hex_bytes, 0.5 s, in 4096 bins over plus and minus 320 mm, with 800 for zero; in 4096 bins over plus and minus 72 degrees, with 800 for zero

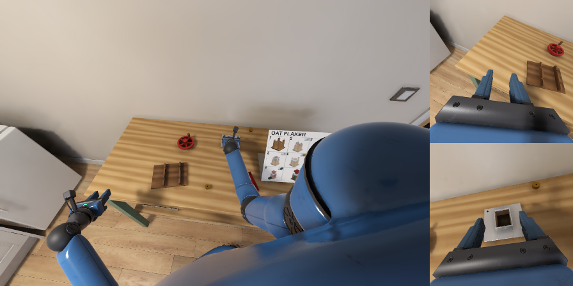R 102 786 671, 9 58 81, 99 1 -12, 75. L -478 678 268, -16 58 80, 98 0 20, 37. Base. Camera 864, 0 78 63, 100 0 0

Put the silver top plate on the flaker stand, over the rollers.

8047F88288028057F43338008008008008008009AA800800800
